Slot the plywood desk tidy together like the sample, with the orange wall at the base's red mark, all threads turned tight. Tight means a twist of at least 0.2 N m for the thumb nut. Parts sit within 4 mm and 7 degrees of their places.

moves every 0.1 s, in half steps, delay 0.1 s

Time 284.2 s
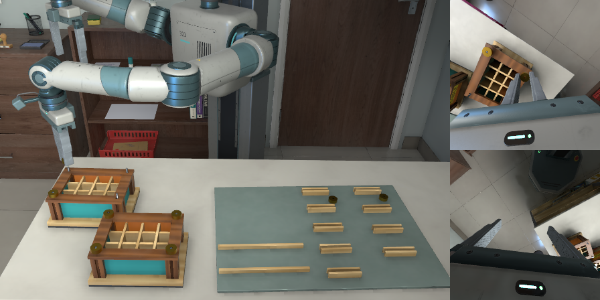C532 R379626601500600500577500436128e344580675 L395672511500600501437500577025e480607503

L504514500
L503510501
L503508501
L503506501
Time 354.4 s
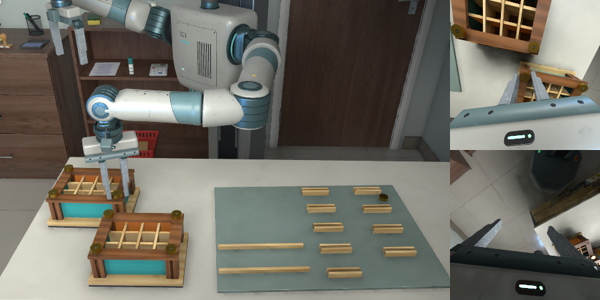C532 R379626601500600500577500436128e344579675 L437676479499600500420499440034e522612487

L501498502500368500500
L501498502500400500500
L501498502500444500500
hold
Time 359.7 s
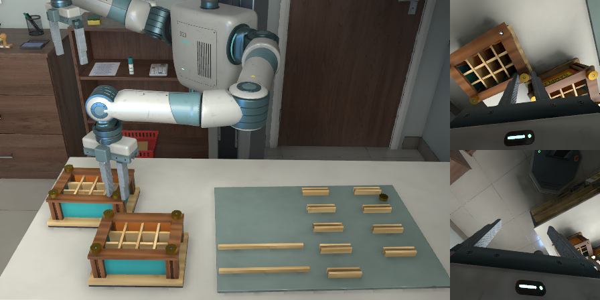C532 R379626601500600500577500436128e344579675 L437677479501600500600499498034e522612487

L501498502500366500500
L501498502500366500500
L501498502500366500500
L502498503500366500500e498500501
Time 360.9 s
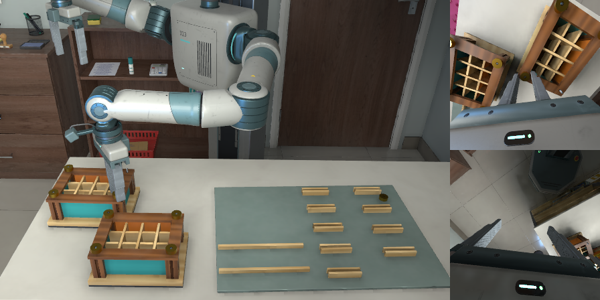C532 R379626601500600500577500436128e344579675 L437677480500600501430500572034e522612487

L503498501500366500500
L503498501498366501500
Re501502495 L503498501498366501500e500496500
L501498502500366500500
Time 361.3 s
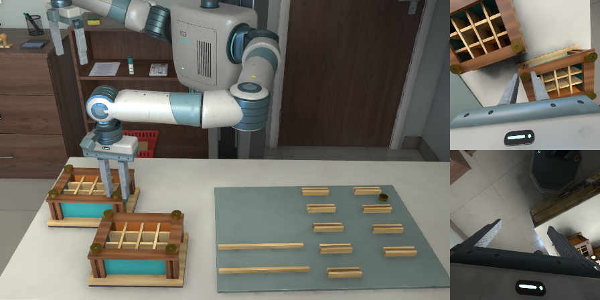C532 R379626601500600500577500436128e344579675 L437677480500600500400500498034e522613487

L501498502500366500500
L501498502500366500500
L503498501500366500500
L503498501500368500500
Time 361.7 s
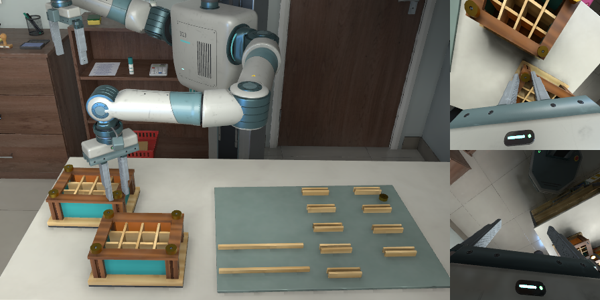C532 R379626601500600500577500436128e344579675 L437677480499600500434499425034e522612487

L503498501500400500500
L501500502500444500500
hold
L501498502500496500466
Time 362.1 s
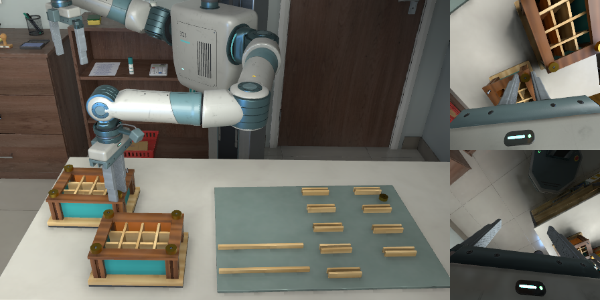C532 R379626601500600500577500436128e344579675 L437677480500600500473500404034e522613487

hold
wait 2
L503498501500502500500
L503498501500532500500
L503498501500576500500
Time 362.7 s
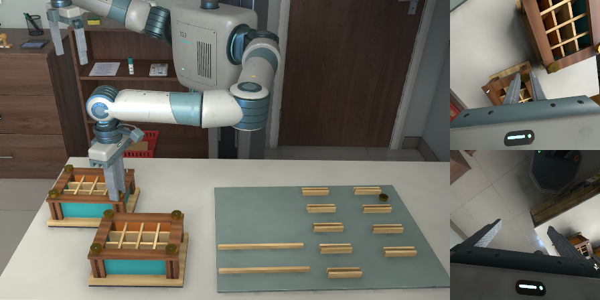C532 R379626601500600500577500436128e344579675 L437677479500600500468500405025e522613487

L503498501500614500500e498494501
L503498501500630500500
L502498503500632500500
L502498503500634500500
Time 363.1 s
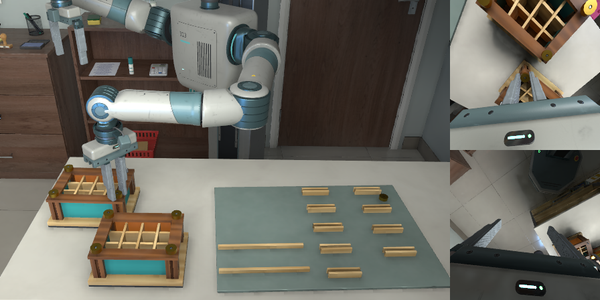C532 R379626601500600500577500436128e344579675 L437677479499600500413499451025e522612487

L504498502500634500500
L504498502500634500500
L504498502500634500500
L505498504500634500500
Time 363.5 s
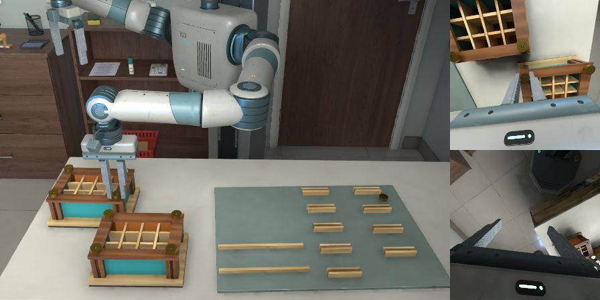C532 R379626601500600500577500436128e344579675 L436677479500600500405499530025e522612487

L505498504500634500500
L505498504500634500500
L507498503502634499500
L507498503501634497500
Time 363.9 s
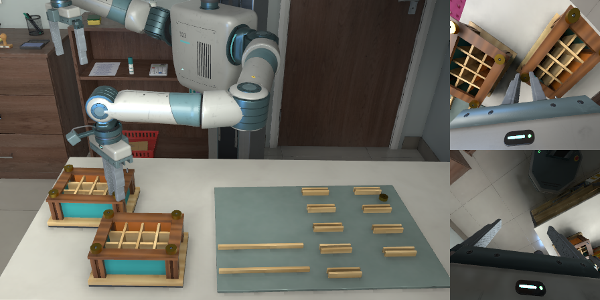C532 R379626601500600500577500436128e344579675 L436677479499600500457499590025e522613487

L507498503499634498500e494494501
L505498501499634498500
L505498501500634500500
L507498500499634498500
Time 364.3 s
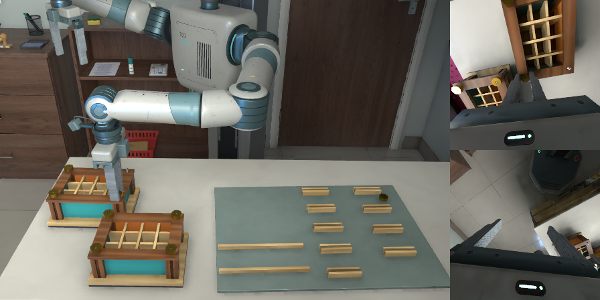C532 R379626601500600500577500436128e344579675 L436677480500600500527500596025e522612487

L507498500499634498500
L507498500499634498500
L506498499499634498500
L506498499499634498500
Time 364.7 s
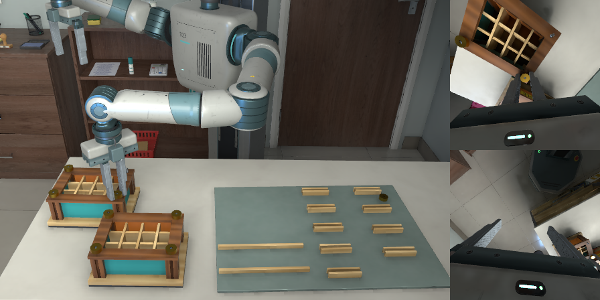C532 R379626601500600500577500436128e344579675 L436677480500600500593500536025e522613487

L506498499499634498500
L504498500499634498500
L504498500499632498500
L504498500499632498500e498496501
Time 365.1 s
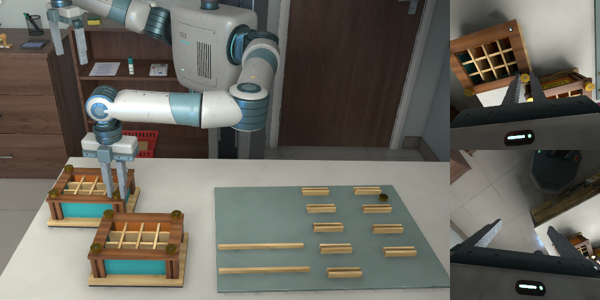C532 R379626601500600500577500436128e344579675 L437677480500600500594500465025e522613487

L504498500499634498500
L504498500499634498500
L504498500500602500500
L503498501498556501500
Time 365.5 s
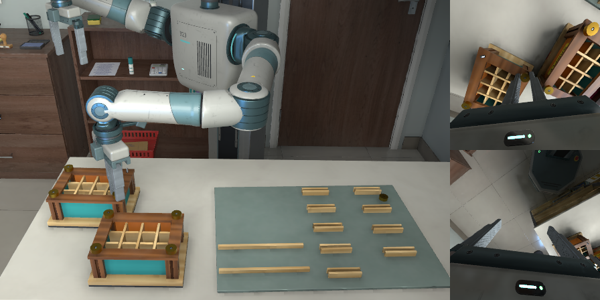C532 R379626601500600500577500436128e344579675 L437677480500600500534500406024e522613487

hold
L503498501500494500500
hold
hold
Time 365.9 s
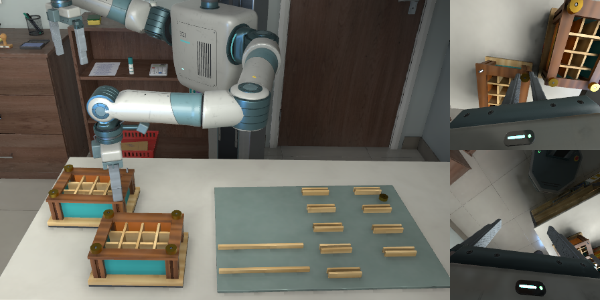C532 R379626601500600500577500436128e344579675 L437677480499600500528500404025e522613487

hold
hold
L501498502500498500510
L501498502500498500509
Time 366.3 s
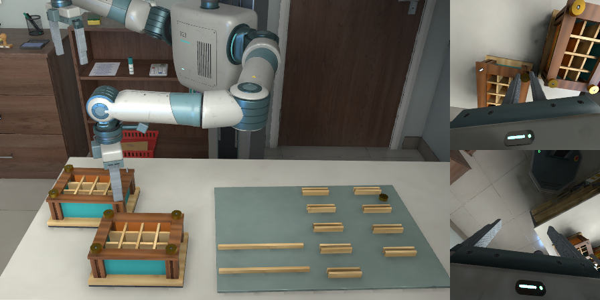C532 R379626601500600500577500436128e344579675 L437677480500600500530500405030e522613487

hold
hold
L503498501500490500500
L503498501500454500500
L500498500500418500500
